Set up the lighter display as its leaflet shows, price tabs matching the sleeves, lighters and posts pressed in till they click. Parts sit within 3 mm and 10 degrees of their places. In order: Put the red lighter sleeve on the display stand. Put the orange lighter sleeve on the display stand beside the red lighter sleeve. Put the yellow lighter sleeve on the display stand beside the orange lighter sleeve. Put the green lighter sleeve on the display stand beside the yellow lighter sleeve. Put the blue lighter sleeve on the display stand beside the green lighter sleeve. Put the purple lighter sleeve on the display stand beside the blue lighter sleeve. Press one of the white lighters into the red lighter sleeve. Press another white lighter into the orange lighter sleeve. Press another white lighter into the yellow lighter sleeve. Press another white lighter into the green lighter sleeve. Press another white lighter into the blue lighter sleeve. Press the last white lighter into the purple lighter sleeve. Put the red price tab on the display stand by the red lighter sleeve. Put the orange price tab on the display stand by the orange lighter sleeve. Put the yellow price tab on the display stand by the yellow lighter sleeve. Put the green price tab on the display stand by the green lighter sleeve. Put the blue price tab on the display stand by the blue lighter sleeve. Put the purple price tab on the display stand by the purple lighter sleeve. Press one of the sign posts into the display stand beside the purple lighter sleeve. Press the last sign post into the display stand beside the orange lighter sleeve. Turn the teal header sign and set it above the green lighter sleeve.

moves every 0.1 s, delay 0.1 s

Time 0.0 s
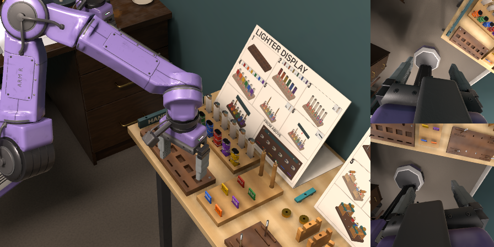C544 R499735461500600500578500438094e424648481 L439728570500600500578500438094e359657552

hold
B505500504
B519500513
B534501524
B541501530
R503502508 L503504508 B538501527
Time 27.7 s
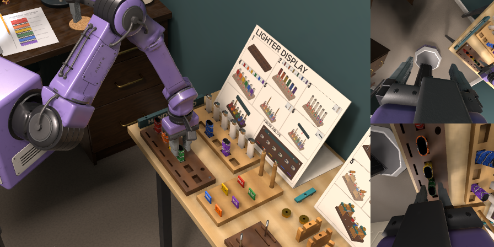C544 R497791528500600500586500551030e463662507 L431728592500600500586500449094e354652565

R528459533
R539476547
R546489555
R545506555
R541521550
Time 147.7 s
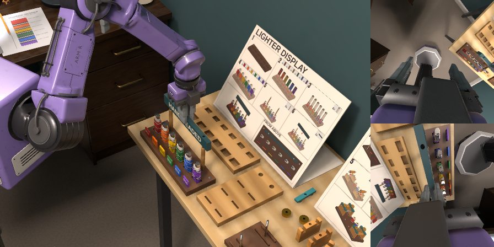C544 R501770537500600500414500449013e446657511 L431728592500600500586500449094e354652565

R500507500
hold
hold
hold
hold
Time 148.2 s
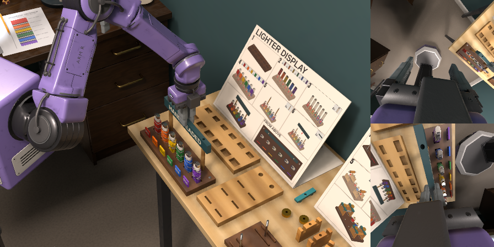C544 R501773537500600500414500449013e448658512 L431728592500600500586500449094e354652565

R499500500500500500513
hold
hold
R500500500
R500497499
R500489499
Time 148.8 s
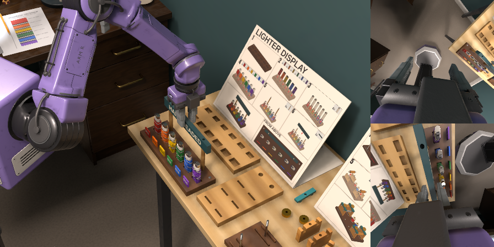C544 R501773537500600500414500449026e448658512 L431728592500600500586500449094e354652565

R497477498
R492462495
R485452492500500500534
R479447488
R476452486
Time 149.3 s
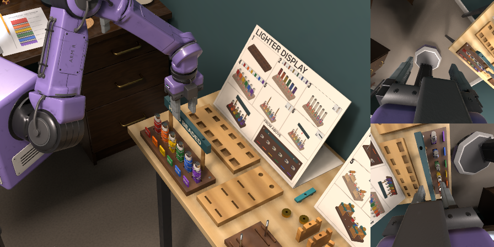C544 R498761535500600500414500449056e442653508 L431728592500600500586500449094e354653565

R478463486
R483477489
hold
hold
hold
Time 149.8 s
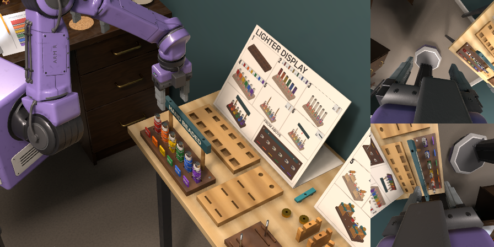C544 R491749531500600500414500449060e430647500 L431728592500600500586500449094e354653565

R500499500
hold
hold
hold
hold
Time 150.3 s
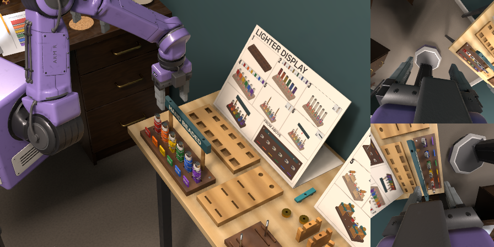C544 R491749531500600500414500449060e429647500 L431728592500600500586500449094e354653565

hold
hold
hold
hold
hold
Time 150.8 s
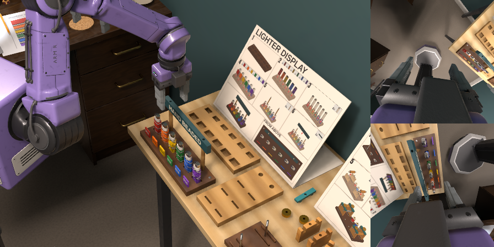C544 R491749531500600500414500449060e430647500 L431728592500600500586500449094e354652565

done
